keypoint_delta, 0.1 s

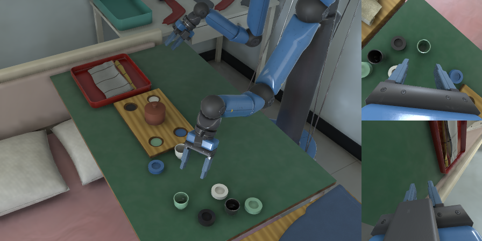R -32 1010 1655, -64 75 -17, -72 -67 -19, 33. L 61 982 842, -24 89 -38, -86 -1 51, 65. Base. Camera 1097, 1 67 74, 100 -2 0

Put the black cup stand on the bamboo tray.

L511505463499503501514502502 B500500500
